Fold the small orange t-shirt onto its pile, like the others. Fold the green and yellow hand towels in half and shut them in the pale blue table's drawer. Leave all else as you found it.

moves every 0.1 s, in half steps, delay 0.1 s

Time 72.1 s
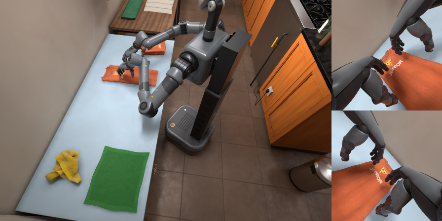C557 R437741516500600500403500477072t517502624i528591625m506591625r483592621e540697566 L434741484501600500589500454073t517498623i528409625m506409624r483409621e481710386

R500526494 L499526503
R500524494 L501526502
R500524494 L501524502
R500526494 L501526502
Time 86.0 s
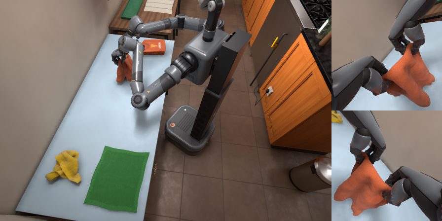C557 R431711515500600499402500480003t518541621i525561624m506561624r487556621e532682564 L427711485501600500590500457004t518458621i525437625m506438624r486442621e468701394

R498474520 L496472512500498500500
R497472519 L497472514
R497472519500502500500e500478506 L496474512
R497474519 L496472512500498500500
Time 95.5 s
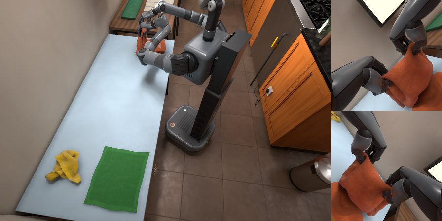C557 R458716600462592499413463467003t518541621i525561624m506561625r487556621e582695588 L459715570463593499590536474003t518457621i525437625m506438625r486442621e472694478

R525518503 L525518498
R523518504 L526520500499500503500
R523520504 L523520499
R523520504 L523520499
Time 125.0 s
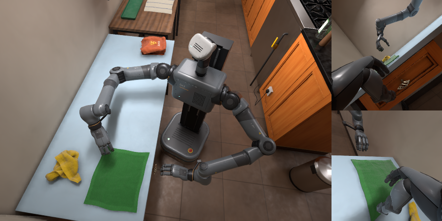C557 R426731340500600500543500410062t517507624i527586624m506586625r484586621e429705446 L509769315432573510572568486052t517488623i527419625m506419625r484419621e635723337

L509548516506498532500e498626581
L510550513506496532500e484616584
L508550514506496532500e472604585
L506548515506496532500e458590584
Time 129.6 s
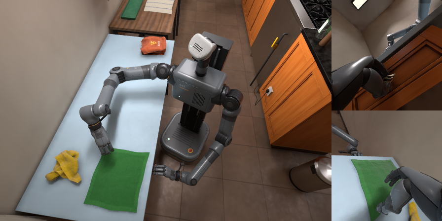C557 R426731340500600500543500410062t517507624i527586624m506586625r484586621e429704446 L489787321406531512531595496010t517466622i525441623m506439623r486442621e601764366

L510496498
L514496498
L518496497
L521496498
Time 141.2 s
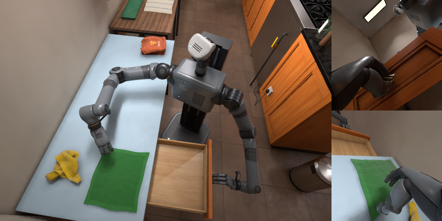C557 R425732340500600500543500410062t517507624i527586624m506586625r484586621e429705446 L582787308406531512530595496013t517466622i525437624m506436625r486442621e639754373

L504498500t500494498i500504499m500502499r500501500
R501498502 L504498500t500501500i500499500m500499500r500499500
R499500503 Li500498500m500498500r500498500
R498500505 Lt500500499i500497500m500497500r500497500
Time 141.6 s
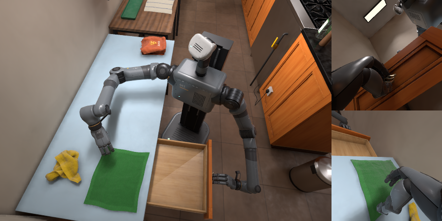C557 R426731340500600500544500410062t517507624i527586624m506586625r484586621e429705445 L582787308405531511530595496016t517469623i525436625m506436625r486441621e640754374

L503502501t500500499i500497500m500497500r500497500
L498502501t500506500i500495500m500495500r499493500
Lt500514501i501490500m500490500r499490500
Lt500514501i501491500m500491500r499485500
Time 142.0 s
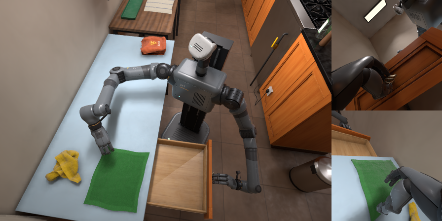C557 R426731340500600500544500410062t517507624i527586624m506586625r484586621e429705446 L582787308406531511531595496024t517472622i525432625m506431625r486436621e639754374

Lt500509501r499491500
L503500501i500497500r499493500
hold
R501498497 L503500501
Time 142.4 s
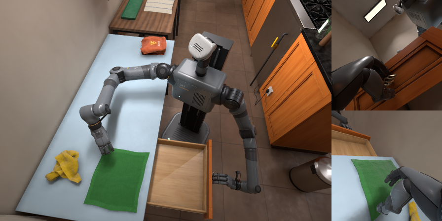C557 R426731341500600500543500410062t517507624i527586624m506586625r484586621e429705446 L582787308406531512531595496043t517483624i526423625m506423625r485423621e639754373

hold
hold
hold
L513496499499500498500m500499500
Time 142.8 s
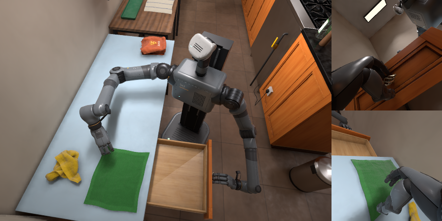C557 R426731340500600500543500410062t517507624i527586624m506586625r484586621e429705446 L582787308406531512531595496044t517483624i526423625m506423625r485423621e640754374

L524492497500500496500t500501500i500499500
L531492496500500494500m500499500
L531492496500500494500i500499500m500499500r500499500
L529492497500500494500t500501500i500499500
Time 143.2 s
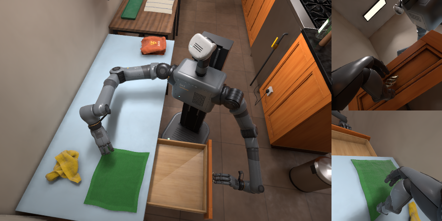C557 R426731340500600500543500410062t517507624i527586624m506586625r484586621e429705446 L588786307407534511534594496045t517484624i526423625m506422625r485423621e642752374

L527486498499500492500t500501500i500499500m500499500r500498500
L517466493498500484500e536472509
L501446493497500476500t500501500i500499500m500499500e544466519
L495438493497500471500t500501500i500499500m500499500e539470523
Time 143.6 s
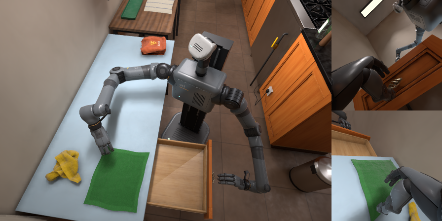C557 R426731340500600500543500410062t517507624i527586624m506586625r484586621e429704446 L592781306411544511543590495047t517485624i526422625m506421625r485421621e649747376

L493436494497500471500t500502500i500499500m500499500r500499500e530478520
L494436491497500471500i500499500m500499500e529472514
L494436491497500471500i500499500m500499500
L495438493497500471500i500499500m500499500
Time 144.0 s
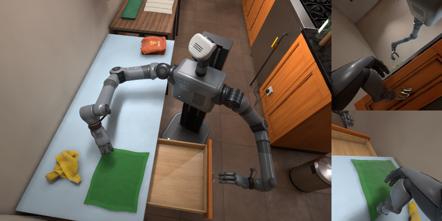C557 R426731340500600500543500410062t517507624i527586624m506586625r484586621e429705446 L591766304425565509565576492050t517486624i527421625m506420625r484420621e657740379

L495438493497500471500t500501500i500499500m500499500r500499500
L493436492495500472500i500499500m500499500
L488440492495500472500e526442483
L462452492498496473500e521442478
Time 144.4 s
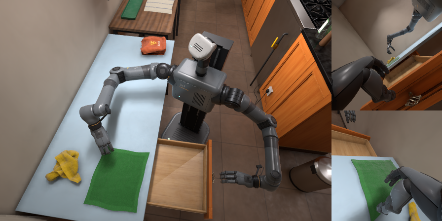C557 R426731340500600500543500410062t517507624i527586624m506586625r484586621e429704446 L591754302439579507578561490051t517487624i527420625m506419625r484419621e663728377

L433462490499490472500
L419466492500488474500
R500500500 L417468493500488474500
L417468493500490474500
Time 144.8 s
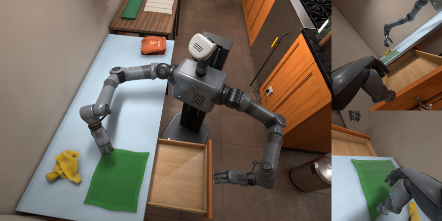C557 R426731340500600500543500410062t517507624i527586624m506586625r484586621e429705446 L577746300457590504590543496051t517487624i527420625m506419625r484419621e665715368

L416468491500490474500e485416437
L418470490498488475500e476402436
L421470491499488477500e466424436
Re500500500 L425470490499488477500e457474437
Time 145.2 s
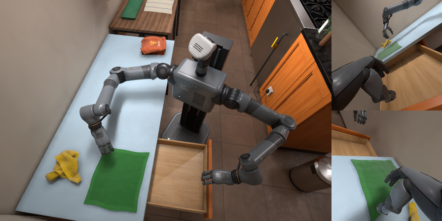C557 R426731340500600500543500410062t517507624i527586624m506586625r484586621e429705446 L558739299478598501597522504051t517487624i527420625m506419625r484419621e659697354

L428470486499488477500e450520434
L424470488499490477500e433534426
L420470489499490477500
L439476494500492483500
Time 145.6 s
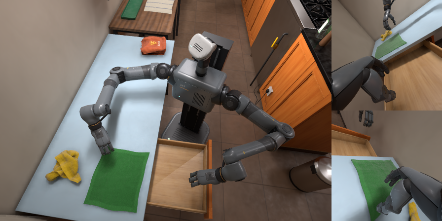C557 R426731340500600500543500410062t517507624i527586624m506586625r484586621e429704446 L544733296494600500599506511051t517487624i527420625m506419625r484419621e645702338

L473490498499496492500
hold
hold
hold
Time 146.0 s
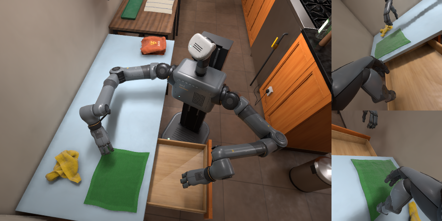C557 R426731340500600500543500410062t517507624i527586624m506586625r484586621e429705446 L539731296500600500599500514051t517487624i527420625m506419625r484419621e641702335

L498500501
hold
L498498501
hold
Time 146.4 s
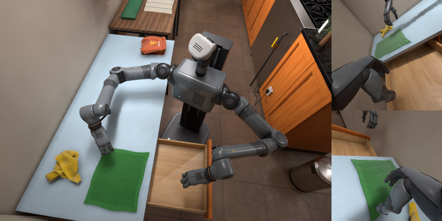C557 R426731340500600500543500410062t517507624i527586624m506586625r484586621e429705446 L538731296500600500599500514051t517487624i527420625m506419625r484419621e641702335

hold
R497504486500506500500 L468504502500488500500r500499500
R493508473500512500500i500499500r500499500 L439510503500476500500t500501500i500499500m500499500
R493512466500516500500t500501500 L427512501500472500500
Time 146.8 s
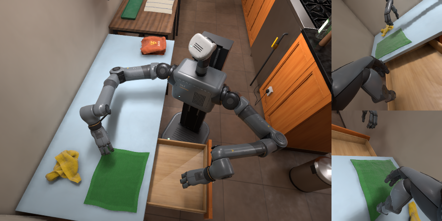C557 R426731338500600500541500409062t517507624i527586624m506586625r484586621e430705444 L534732296500600500598500520052t517487624i527419625m506419625r484419621e637705332

R493514466500516500500t500499500 L427510501500472500500
R493510466500514500500t500501500m500499500 L430508503498472501500
R495510467500514500500 L430510503498472501500
R494508468498516501500t500503500i500497500 L430510503498472501500r500499500
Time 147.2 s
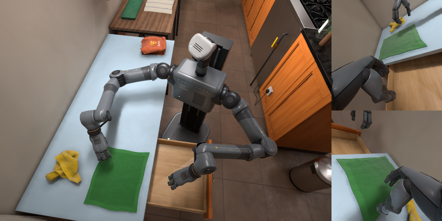C557 R424734331500600500530500405062t517507624i527585624m506586625r484586621e430707438 L518734297500600500592500540053t517488624i527419625m506418625r484418621e623709326

R494510468498516501500t500501500i500499500 L430510503498472501500t500501500i500499500
R494510468500514500500 L430510503500472500500
R494510468501514502500r500499500 L429510501500472500500m500499500
R493510466501514502500 L429510501498474501500
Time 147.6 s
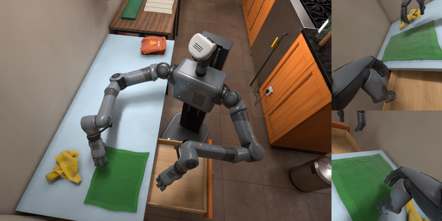C557 R422736324501600500519500402059t517509624i527584624m506585625r484586621e432708432 L502736297501600501581499559054t517489624i527418625m506418625r484418621e607712323

R495508465498514501500 L430510503498474501500t500501500r500499500
R495508467498516501500m500499500 L430510503499472503500
R494510468500516500500 L430510503499472503500i500499500
R492510469500514500500 L430510503498472501500e421492506
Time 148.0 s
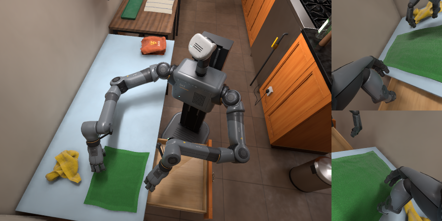C557 R421738316500600500507500400059t517509624i527584624m506585625r484585621e433709426 L487739297500600500567500575055t516489624i527418625m506417625r484417621e590714323

R494510468500514500500i500499500r500499500 L430510503500472500500m500499500
R495510467498516501500t500504500i500497500m500499500 L430508503500472500500
R494510468499516503500t500501500i500499500 L430510503498474501500t500501500r500499500
R493508466501514502500t500503500i500498500m500499500 L430510503498474501500
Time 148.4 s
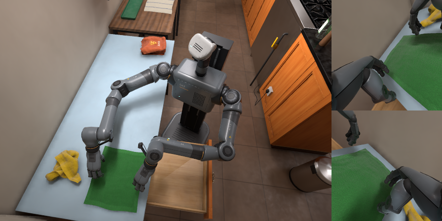C557 R419741309500600500496500400057t517510624i527582624m506584625r484584621e436709419 L471741298500600501549499587056t516489624i527417625m506417625r484417621e571711327

R494508468500512500500t500499500i500501500 L436508502498474501500
R497506482498508501500 L461504501498484501500
hold
hold
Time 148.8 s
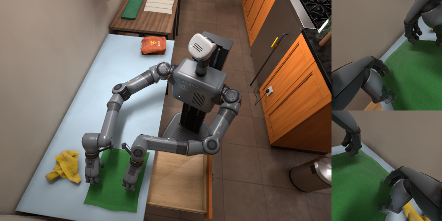C557 R418743304500600500488500401056t517510624i527583624m506584625r484584621e438710415 L460742298500600500536500593057t516490624i527417625m506417625r484416621e559709332

R502498499500500500500
hold
R500500500
hold
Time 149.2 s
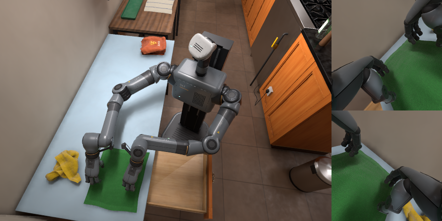C557 R418742304500600500488500401057t517510624i527583624m506584625r484584621e438709415 L460742298500600499536501593057t516490624i527417625m506417625r484416621e560709332

hold
R501498502
L502500499
hold
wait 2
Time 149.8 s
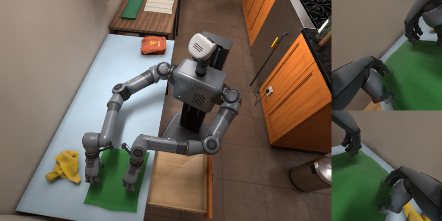C557 R418742304500600500488500401057t517510624i527583624m506584625r484584621e438709415 L460742298500600499536501593057t516490624i527417625m506417625r484416621e560709332

R501512502 L500512500
R500524506 L498526501
R499532507 L496532502
R498530505 L496528502
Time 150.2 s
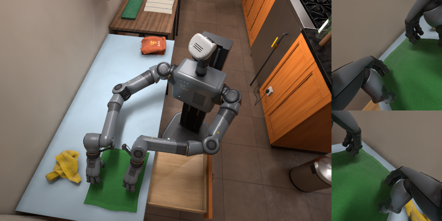C557 R418747305500600500488500401057t517510624i527583624m506584625r484584621e438712416 L460747298500600500536500593057t516490624i527417625m506417625r484416621e560711332

R499530507 L499530503
R500528506 L499530503
R500522504 L498522501
R499518503 L500516500
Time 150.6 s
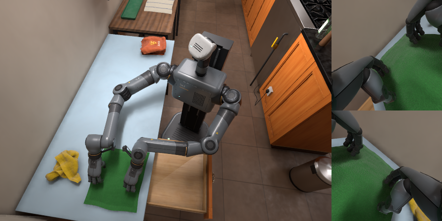C557 R418753306500600500488500401057t517510624i527583624m506584625r484584621e438714418 L460753299500600500536500593057t516490624i527417625m506417625r484416621e560714333

R500514500 L502514499e504502498
R502510499e498498501 L502512499e501498497
R500506500 L500506500
hold
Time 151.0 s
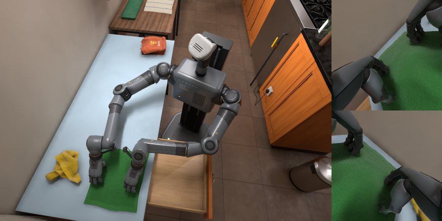C557 R418755306500600500488500401057t517510624i527583624m506584625r484584621e438714418 L460755298500600499536501593057t516490624i527417625m506417625r484416621e560714333

hold
hold
R502504499 L500504500
R502506499 L500506500
R501506502
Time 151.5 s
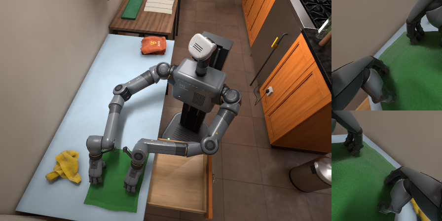C557 R418756306500600500488500401057t517510624i527583624m506584625r484584621e438715418 L460756299500600500536500593057t516490624i527417625m506417625r484416621e560715333

hold
hold
hold
L500502500
hold
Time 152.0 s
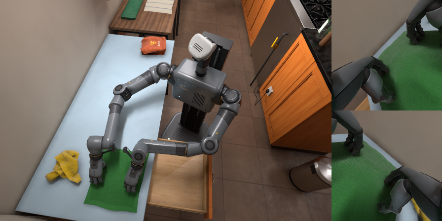C557 R418756306500600500488500401057t517510624i527583624m506584625r484584621e438715418 L460756298500600499536501593057t516490624i527417625m506417625r484416621e560715333

hold
L500502500
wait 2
Rt501500499 Li500499500
hold
R500502500m500501500 L500502500t501500500
R500506500 L500506500
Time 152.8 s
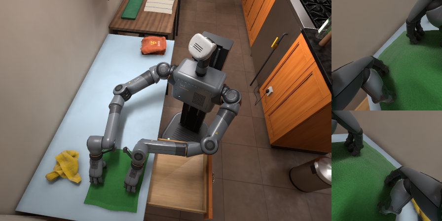C557 R418756306500600500488500401057t517510623i527583624m506584625r484584621e438715418 L460756299500600499536501593057t517490624i527417624m506417625r484416621e560715333

R500508500t500500501 L500508500
hold
Rt499500501
hold
Ri500500501 Li500500501
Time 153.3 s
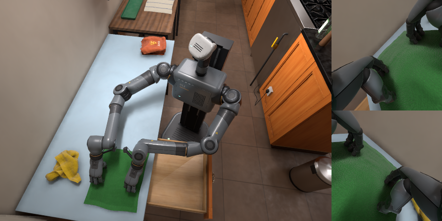C557 R418756306500600499488499401057t517510624i527583625m506584624r484584621e438715418 L460757299500600499536501593057t517490624i527417625m506416624r484416621e560715333

Rt500501500i500498500m500499500r500495500 Lt500498500i500501500r500505500
Rt500508499i500495500m500498500r501494500 Lt500493500i500504500m500502500r501506500
Rt501514498i499492499m500496499 Lt501488499i499507499m500503499
Rt501517498i499490499m500494499r500496500 Lt501486499i499508500m500504500r500503500
Rt501516498i499489499m500493500r500495500 Lt501483497i499510499m500506499r500503500
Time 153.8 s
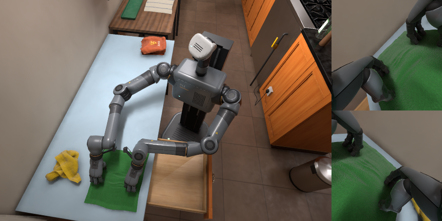C557 R418756306500600499488499401037t518524622i526575624m506579623r485577621e438715418 L460757299500600499536501593041t517479623i526423624m506419624r485422621e560715333

Rt500508499m500494500r501494500 Lt501489499m500506500r500505500
Rt500503500m500495500r501493500 Li499507499m500506500r501506500
Rt500498501m500496500r501494500 Lt500500501m500505501r501506500
Rt500497501 Li500503500r500506500
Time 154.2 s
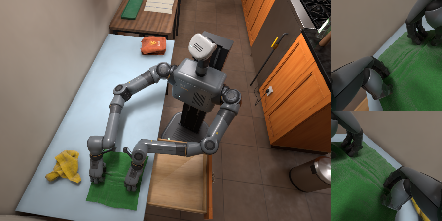C557 R418756306500600499488499401026t518529622i526570624m506574623r485570621e438715418 L459757299500600499536501593027t518471622i526429624m506426624r485428621e560715333

Rt499495501i500501501m500499501r500501500 Lt500503500m500503500
Rt499495501i500503501m500502501r500502500 Lt500502501r500504500
Rt499493501i500502501m500499501r500503500 Lt500503501
Rt500498501i500499501m500496501r500499500 Lt500499500i500503500m500502500
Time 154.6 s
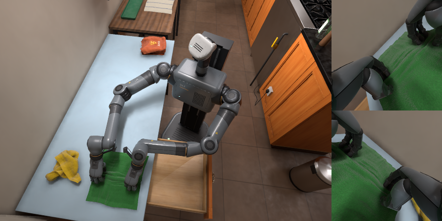C557 R418756306500600499488499401031t517525623i526571624m506573624r485571621e438715418 L459757299500600499536501593026t517472623i526430624m506428624r486433621e560715333

Rt500504500i500498500m500499500r500496500 Lt500493499i500506500m500504500r500501500
Rt501511498i500494499m500498499 Lr500501500
Rt501514497i499492498m500498499r500496500 Lt500495499r500502500
Rt501514496i499491498m500496499r500497500 Lt500494499i500505499m500504500r500503500
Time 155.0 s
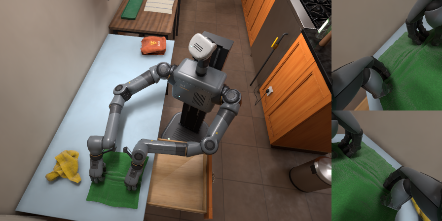C557 R418756306500600499488499401019t517532622i525566624m506570624r486567621e438715418 L459757299500600499536501593017t517467622i525434624m506432624r486435621e560715333

Lt500497499r500503500
Rt501512496i499492498m500495499r500498500 Lt501492498i499507498m500504499
Rr500498500 Lt501492498i499506499m500504499r500503500
Rt502513495i499491497m500495499r500497500 Lt501487496i499509498m500506499
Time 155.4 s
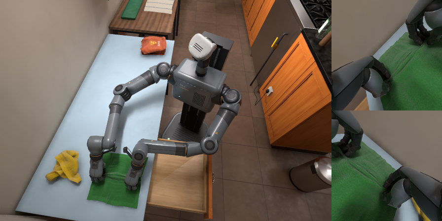C557 R418757306500600499488499401007t518541620i525562623m506566623r486564621e438715418 L459757299500600499536501593008t518461621i525439623m506435623r486438621e560715333

Rt502513495i499490497m500495499 Lt501489496i499508498m500505499
Rt502514495i499489497r500498500 Lt501486494i499511496m500506498r500502500
Ri499488497m500496500r500498500 Lm500506498r500502500
Rt502515494m500495499r500498500 Lt501485494i499512496
Ri499487496m500494499r500497500 Lm500506498r500502500
Rt502516493i499486495 Lt502485494i499513496m500506498
